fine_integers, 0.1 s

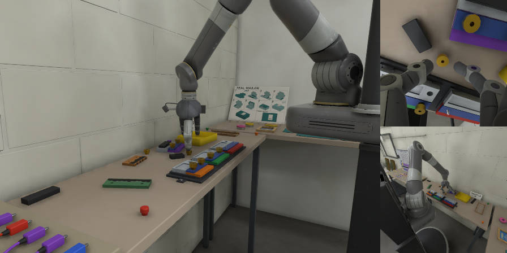R 517 207 851, 3 -5 -100, 60 -80 5, 34, tips 0 -30 176, 30 122 160, 0 28 178, -30 124 157. Base. Camera -129 963 1085, 64 -75 -17, -76 -65 1
51651,20658,85057,29292,9756,174,3420,0,-2980,17569,3034,12181,15968,0,2770,17813,-3034,12438,15729,0,0,0

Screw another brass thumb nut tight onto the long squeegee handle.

51575,20559,84743,29304,9730,178,3416,0,-2995,17563,3034,12481,15668,0,2818,17808,-3034,12447,15758,5,2,-4
